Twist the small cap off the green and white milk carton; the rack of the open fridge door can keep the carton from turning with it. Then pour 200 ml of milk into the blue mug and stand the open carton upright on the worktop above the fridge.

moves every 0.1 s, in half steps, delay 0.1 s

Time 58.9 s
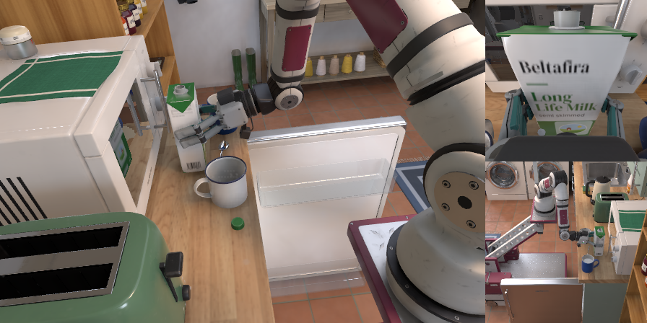C538 R460603413404526492492500600087e529507385

R502504498
R502504498
R502504498
R502504500
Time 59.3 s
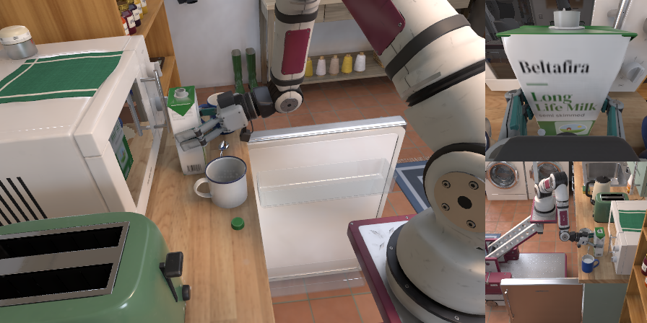C538 R460605413404526492492500600087e528508386

R502496498
hold
hold
hold
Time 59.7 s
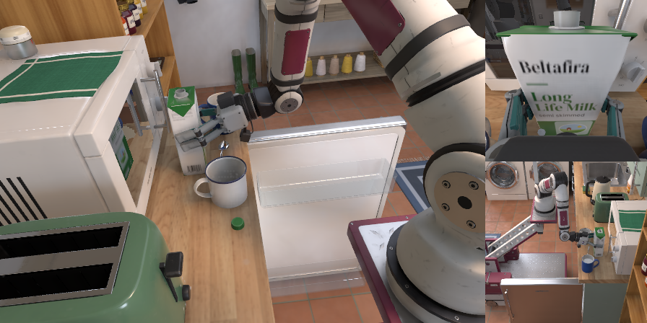C538 R460605413404526492492500600087e528508386

hold
hold
R500498500500500500525
R502498500
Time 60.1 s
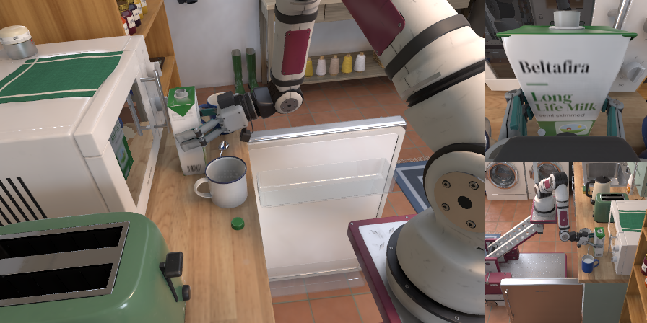C538 R460605413404526492492500600088e528508386

R510496500
R520494499
R536488502
R552484502
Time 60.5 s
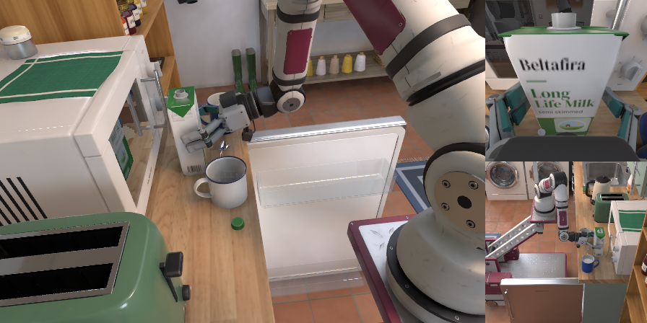C538 R463605413404526492492500600112e531507386

R566472503
R574462503
R566460503
R552464504
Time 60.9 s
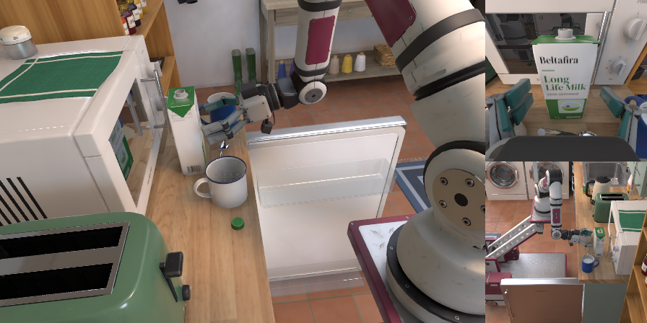C538 R477599415404526493493500600112e539501384

R534474501
R522482501
R510490498
hold
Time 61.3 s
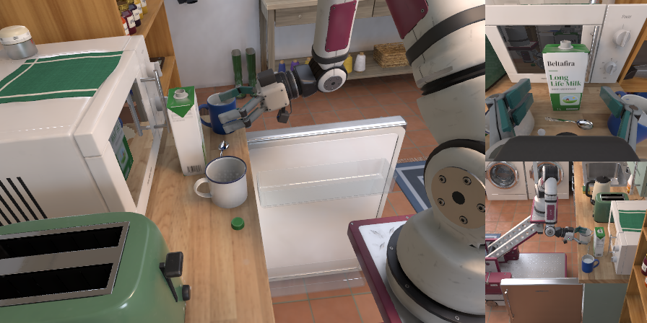C538 R484594415404526493492500600112e541499383

hold
hold
hold
hold
